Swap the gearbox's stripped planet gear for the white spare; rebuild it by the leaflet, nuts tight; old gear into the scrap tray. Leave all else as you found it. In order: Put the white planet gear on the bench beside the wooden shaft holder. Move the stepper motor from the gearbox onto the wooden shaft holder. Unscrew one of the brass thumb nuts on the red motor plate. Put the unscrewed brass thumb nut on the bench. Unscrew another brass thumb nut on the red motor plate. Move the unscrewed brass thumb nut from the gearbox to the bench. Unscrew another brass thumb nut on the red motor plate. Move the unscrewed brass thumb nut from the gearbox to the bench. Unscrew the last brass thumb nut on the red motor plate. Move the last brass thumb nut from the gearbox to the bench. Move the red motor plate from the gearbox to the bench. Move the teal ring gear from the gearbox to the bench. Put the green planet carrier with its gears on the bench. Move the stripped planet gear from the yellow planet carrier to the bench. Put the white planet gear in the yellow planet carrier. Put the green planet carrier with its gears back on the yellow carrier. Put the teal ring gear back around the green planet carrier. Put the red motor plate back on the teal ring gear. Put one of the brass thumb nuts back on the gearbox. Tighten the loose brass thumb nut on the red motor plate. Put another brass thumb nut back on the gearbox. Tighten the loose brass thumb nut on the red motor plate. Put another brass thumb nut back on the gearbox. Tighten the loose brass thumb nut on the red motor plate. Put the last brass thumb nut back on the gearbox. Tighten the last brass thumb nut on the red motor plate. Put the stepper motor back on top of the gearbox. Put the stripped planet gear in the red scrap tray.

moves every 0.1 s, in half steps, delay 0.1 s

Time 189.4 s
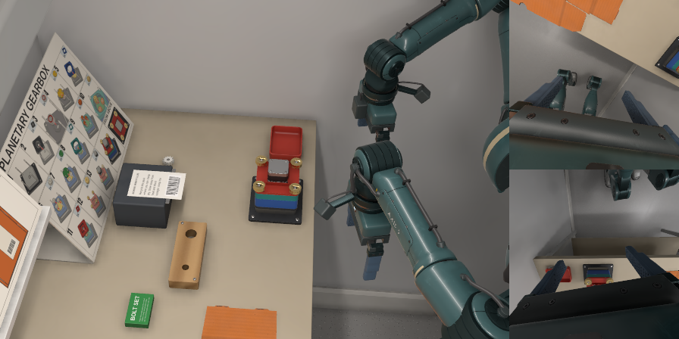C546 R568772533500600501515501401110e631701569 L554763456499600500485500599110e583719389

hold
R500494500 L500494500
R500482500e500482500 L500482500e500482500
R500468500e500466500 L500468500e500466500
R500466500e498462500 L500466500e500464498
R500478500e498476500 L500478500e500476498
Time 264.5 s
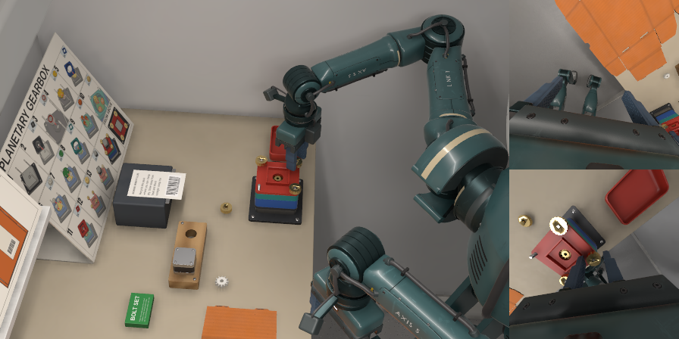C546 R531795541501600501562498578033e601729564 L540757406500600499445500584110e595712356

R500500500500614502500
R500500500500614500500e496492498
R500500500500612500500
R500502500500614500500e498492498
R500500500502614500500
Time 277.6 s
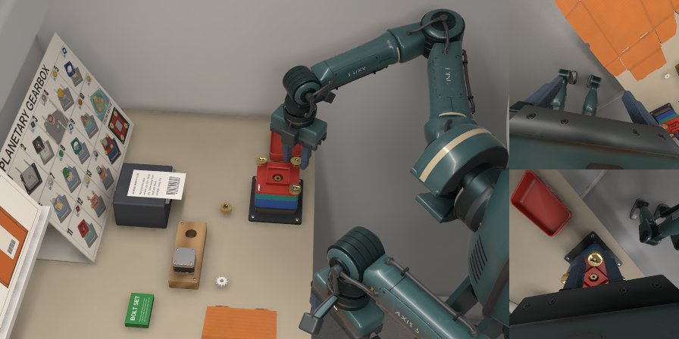C546 R531795541501600501579500439029e600725564 L540757406500600499445500584110e595712356

R496500502500504502500
R496500502500492502500
R498500502500450500500
R498498502500406500500e500510502
R498498502500386500500
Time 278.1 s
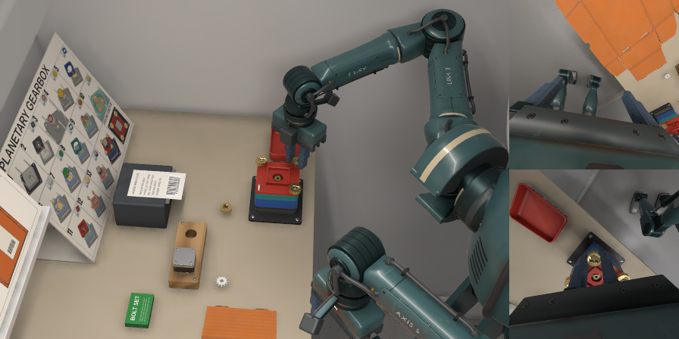C546 R531795540501600501581500441023e600725564 L540757406500600499445500584110e595712356

R498498502498380500500e502512502
R498498502498380500500
R498498502500380500500e500512502
R498498502500378500500
R498498502500380500500e500510502
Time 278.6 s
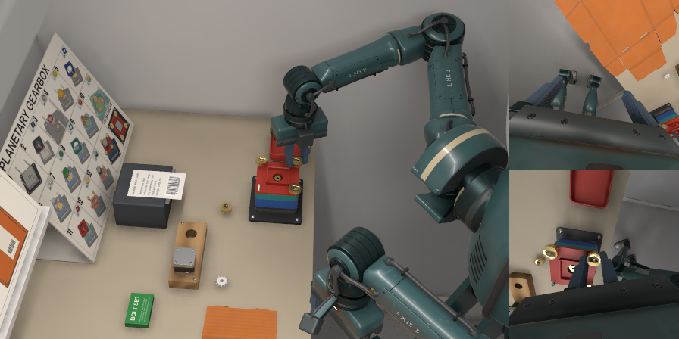C546 R531795540501600501590499543023e601728564 L540757406500600499445500584110e595712356

R498496502500380500500
R498496502498380500500e502512502
R498496502498378500500
R498496502500380500500
R498496502500380500500e502508502
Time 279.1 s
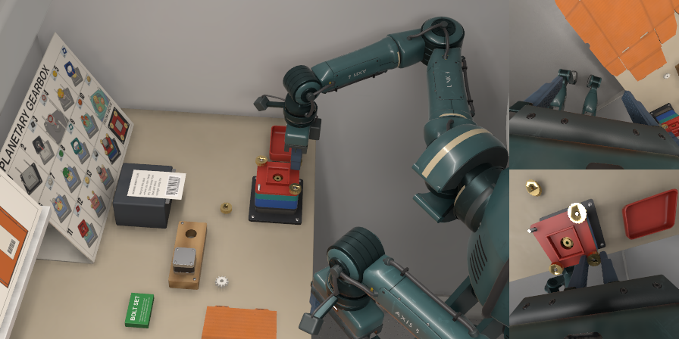C546 R531795540501600501503499600023e601730565 L540757406500600499445500584110e595712356

R498496502500378500500
R498496502498378500500e502512502
R498494502498380500500
R498494502500380500500e498508500
R498494502500380500500
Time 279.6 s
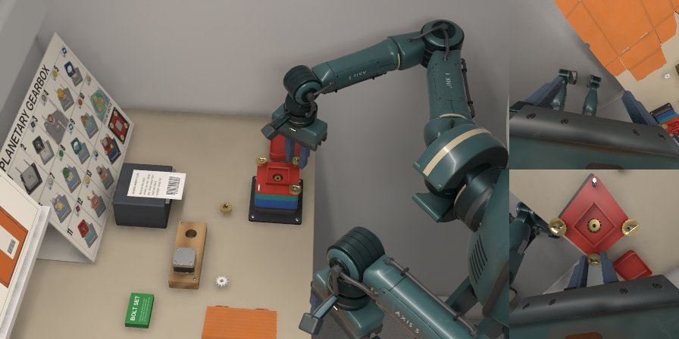C546 R531795540501600501412500548023e601732565 L540757406500600499445500584110e595712356

R498494502500380500500e502510502
R498494502500380500500
R498494502500380500500
R498494502500380500500e498508500
R498496502500380498500
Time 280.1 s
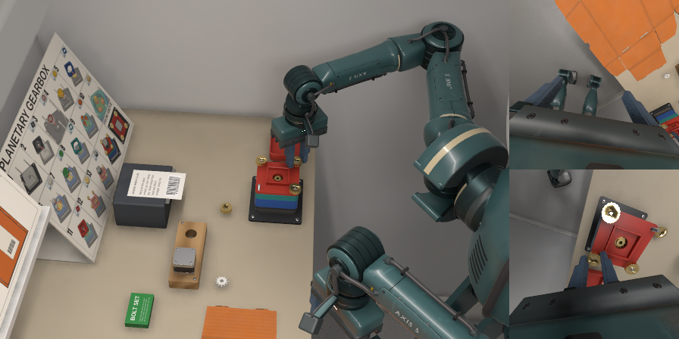C546 R531794540500600501417501444023e602733565 L540757406500600499445500584110e595712356

R498498502500390498500e500508502
R498500502500430500500
R498500502
hold
hold
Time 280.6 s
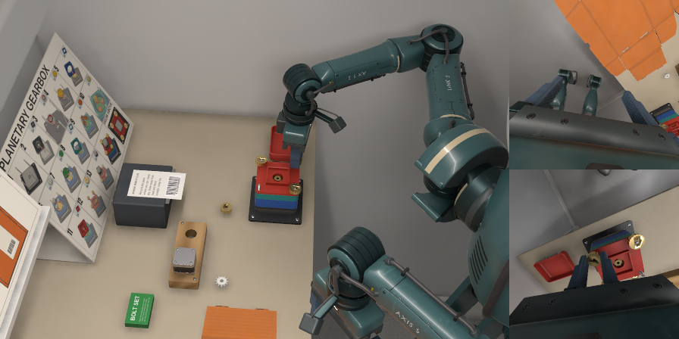C546 R531794540501600501478501402023e601735565 L540757406500600499445500584110e595712356

R496480498500508500500
R488462491500520500500
R469462473500556502500
R456476454502590500500e438498501
R447490444502608500500e424500498
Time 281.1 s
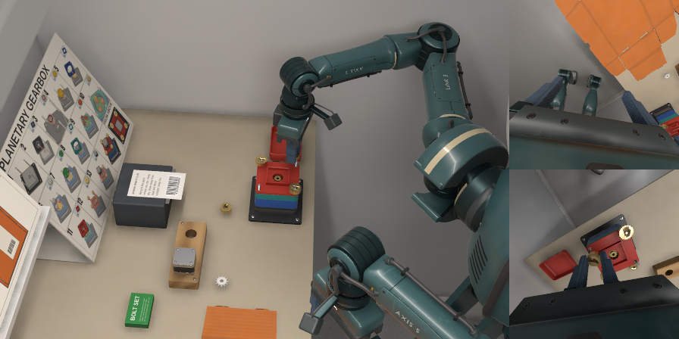C546 R528788538501600501459501409023e598734565 L540757406500600499445500584110e595712356

R445498445500610500500e424502494
R445500445500612502500e423508490
R445502445500612502500
R447514446500612502500
R449526448500612500500
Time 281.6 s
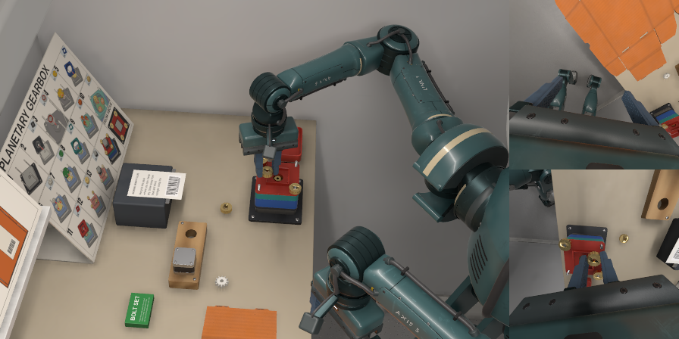C546 R513787523501600501401501486023e576735563 L540757406500600499445500584110e595712356

R452544452500614502500
R456558454502612502500
R456566456502612502500
R458568456500612502500
R462568462500606502500
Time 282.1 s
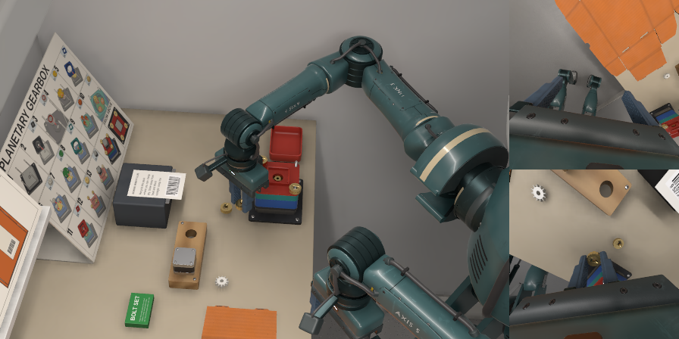C546 R501799510501600501438499579023e559738556 L540757406500600499445500584110e595712356

R471564469500596500500
R483550483500566500500
R494534494500534502500
R500518500500512502500
hold
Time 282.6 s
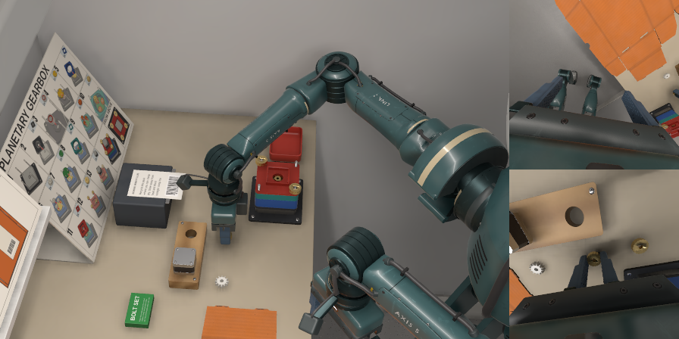C546 R494814504500600501504499600023e550743551 L540757406500600499445500584110e595712356

hold
hold
R500504500500500500513
hold
hold
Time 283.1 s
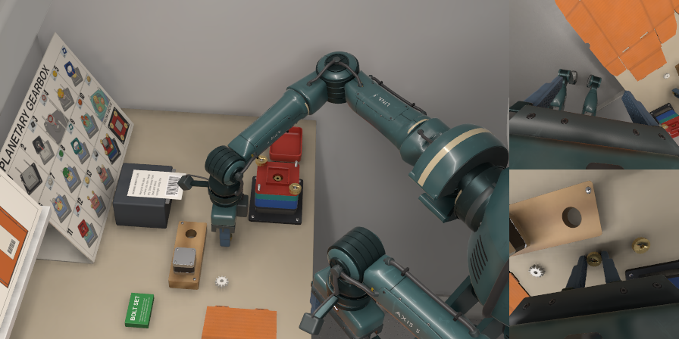C546 R494815504500600501506499600032e550743551 L540757406500600499445500584110e595712356

hold
R502488502500504500500
R504468506500512500500
R509450516500538500500
R516438531500574500497
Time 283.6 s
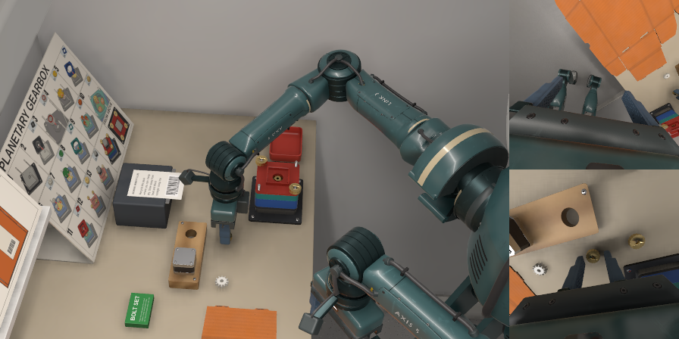C546 R495811505500600501514499599036e550742552 L540757406500600499445500584110e595712356

R520434543500598500500e537486526
R522438547500606498500e543492526
R522444549500608498500
R524450551500610498500
R527460561502610500500
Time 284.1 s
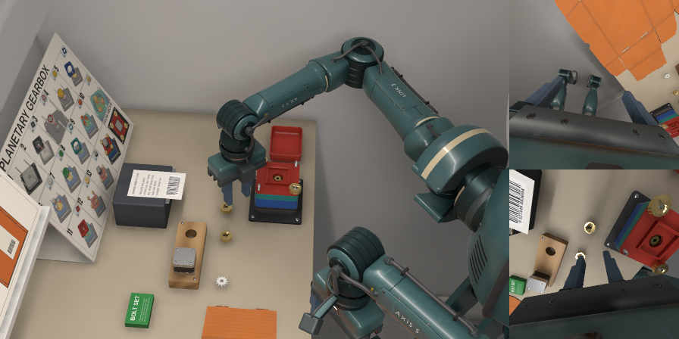C546 R500794517500600501587499549033e561738558 L540757406500600499445500584110e595712356

R533480570502610500500
R536494578500608500500e565484521
R538500582500608500500e569488519
R534502572500594500500
R525504553500568498500
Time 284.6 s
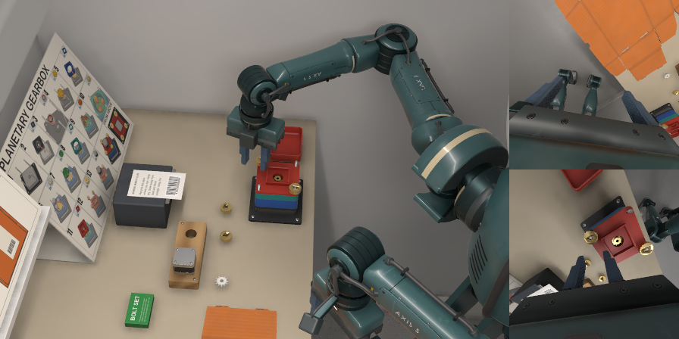C546 R509790536500600501588500452033e578734563 L540757406500600499445500584110e595712356

R516504531500542498500
R507504512
hold
hold
R498506500502502500500
R500514500502504500500
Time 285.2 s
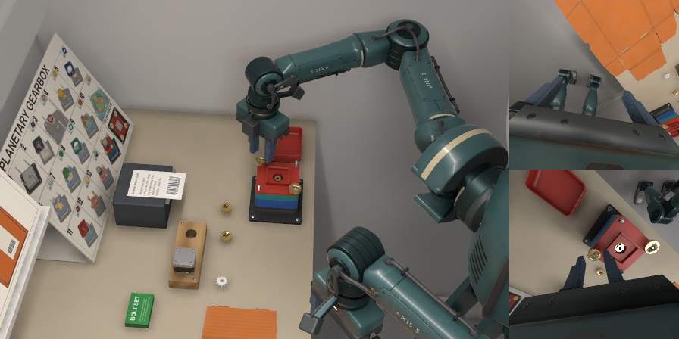C546 R512791542501600500572500431033e583732564 L540757406500600499445500584110e595712356

R500518498500504500500
R500516498500504502500
hold
R500502500
hold
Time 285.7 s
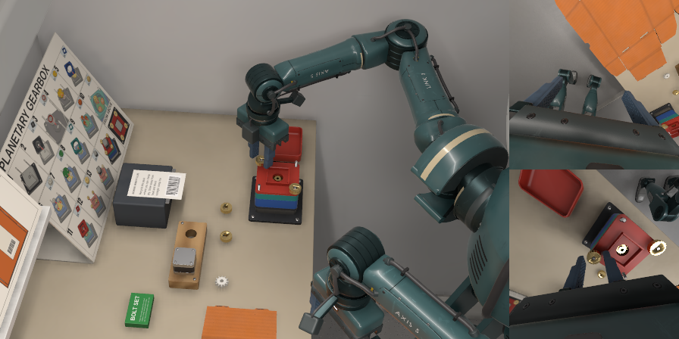C546 R512795542500600501570501429033e583732564 L540757406500600499445500584110e595712356

R500500500500500500480
hold
hold
hold
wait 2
R500500500500454498500
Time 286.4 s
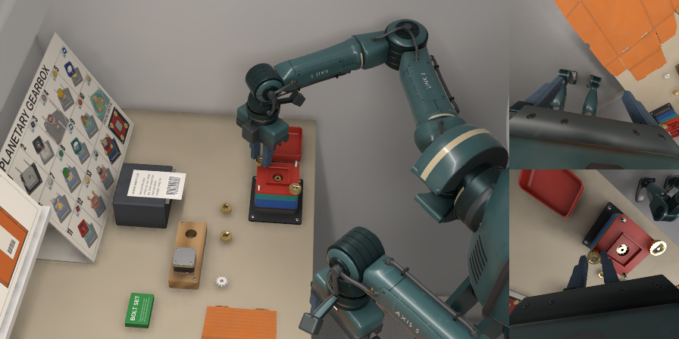C546 R512795542500600501570501429025e583732564 L540757406500600499445500584110e595712356

R500500500500406498500e502508502
R500500500500388500500
R500500502500386500500
R500500502500386500500e500502500
R498500502500386498500
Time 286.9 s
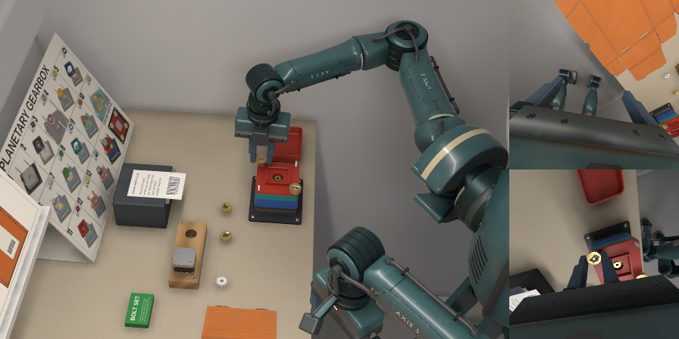C546 R512795541500600501600500496025e583732564 L540757406500600499445500584110e595712356

R498500502500386498500e496508500
R498500502500386500500
R498500502500386500500
R498500502500386500500e498504500
R498500500500386500500
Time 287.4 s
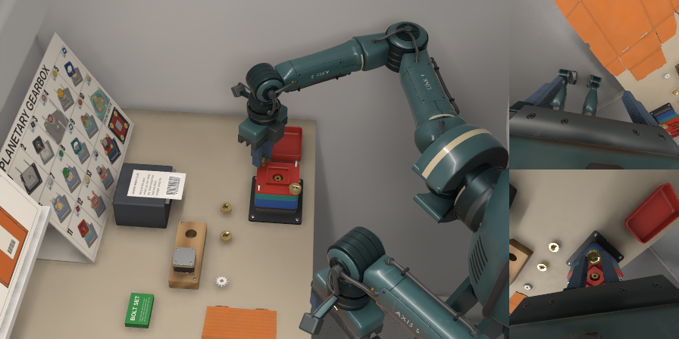C546 R513795542501600501552499585025e583733564 L540757406500600499445500584110e595712356

R498500500500386500500
R496500500500386500500e498506500
R496500500500388500500
R498500500498386500500
R498500498498386500500e498506500
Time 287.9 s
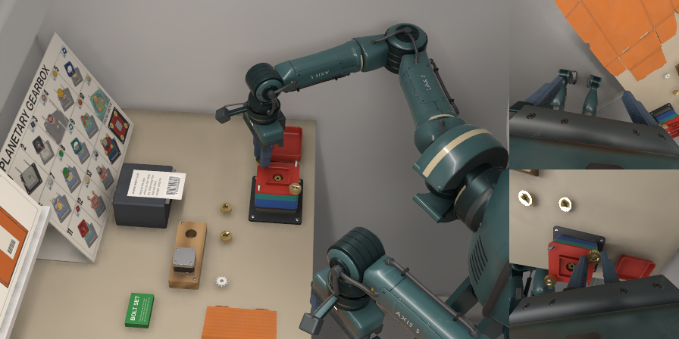C546 R513795542501600502452499588025e583734564 L540757406500600499445500584110e595712356

R498500498498386500500
R498500498498386500500
R498500498498386500500e500502500
R498500498498386498500
R498500498500386498500e496506500
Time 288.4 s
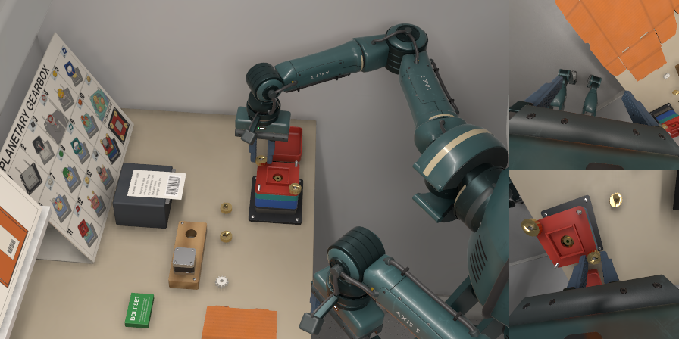C546 R512795542500600501400500501025e583735565 L540757406500600499445500584110e595712356

R498500498500386498500
R500500498500386498500e498506500
R500500498500386498500
R500500498500386498500
R500500498500394498500e498502500
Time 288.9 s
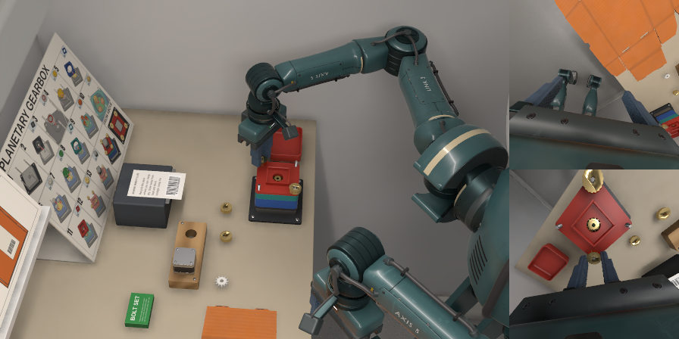C546 R512794542500600501450501413025e583736565 L540757406500600499445500584110e595712356

R500500498500432498500
R500500498500474500500
hold
hold
R500500500500500500510
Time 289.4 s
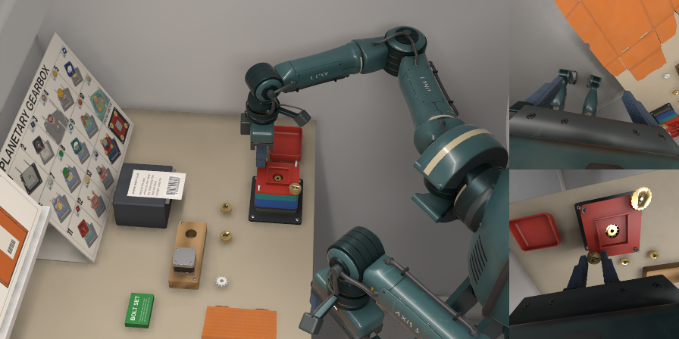C546 R512794542500600501499501400025e583736565 L540757406500600499445500584110e595712356

R500500500500500500508
hold
hold
R500500500500508500500
R500500500500548500500
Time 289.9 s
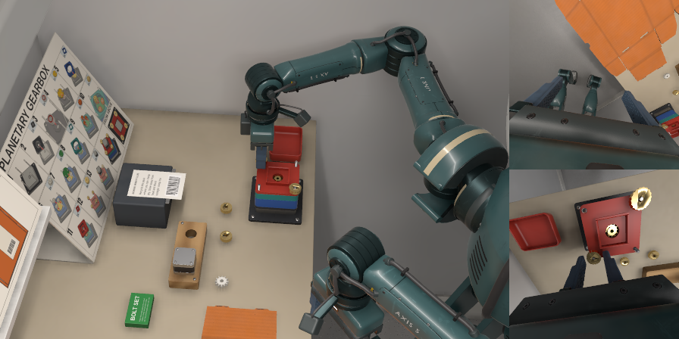C546 R512794542500600501499501400033e583736565 L540757406500600499445500584110e595712356

R500500500500590500500e500498500
R500500500500610500500
R500500500500614500500e500500500
R500500500500616500500
R500500500502616500500e498502500
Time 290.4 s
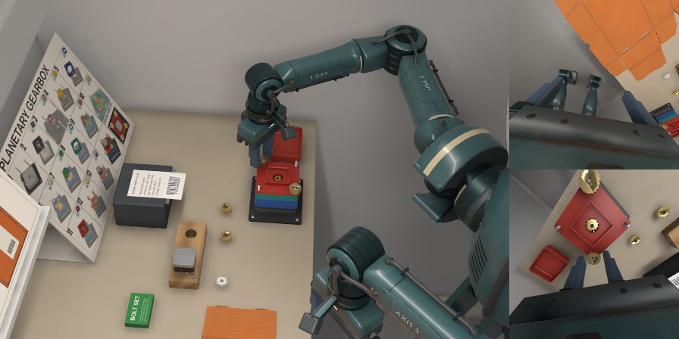C546 R512794542501600501430501428033e583736565 L540757406500600499445500584110e595712356

R500500502502614500500
R500502500500614502500
R502502500500616502500e502498500
R502500500500614500500
R500500500500614500500e500500500
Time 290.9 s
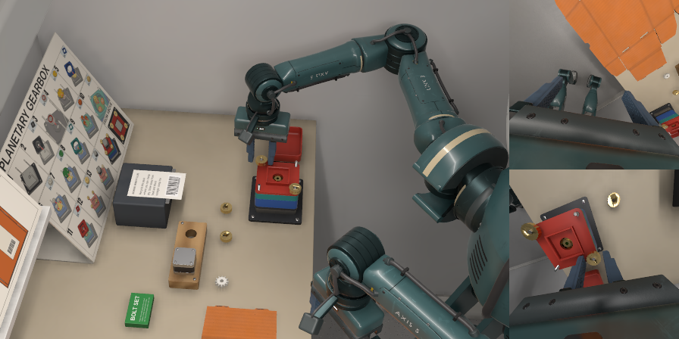C546 R512795542500600501404500527033e583735565 L540757406500600499445500584110e595712356

R498500500500614502500
R500500500500614500500
R502500500500614500500e500500500
R500500500502614500500
R500500500502614500500
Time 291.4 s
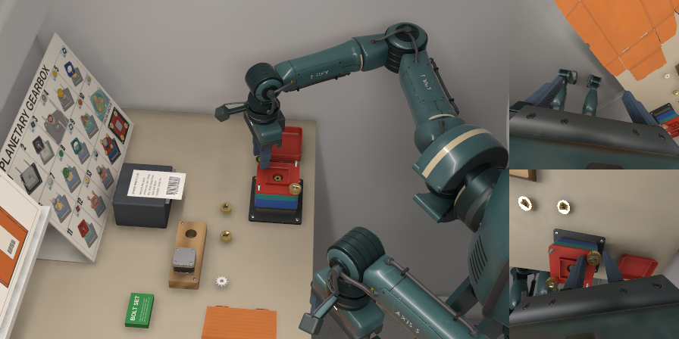C546 R512795542500600501476499597033e583734564 L540757406500600499445500584110e595712356

R500500500500614500500e500500500
R500500498500614502500
R500500500500614502500
R500500500500616500500e500498500
R500500500500614500500
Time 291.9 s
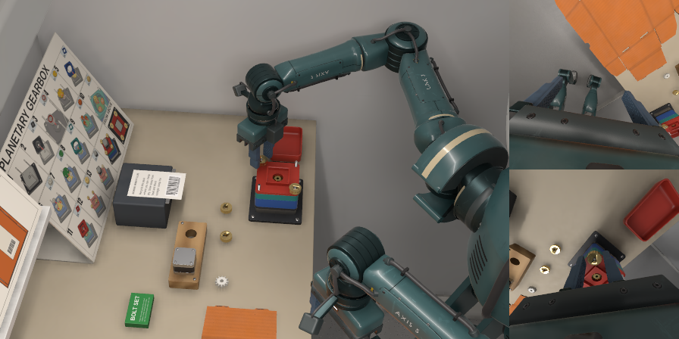C546 R512795542500600501573499568033e583733564 L540757406500600499445500584110e595712356

R498500500500614500500
R500500500500614500500e500500500
R500500500500606500480
R500500500500568500500
hold
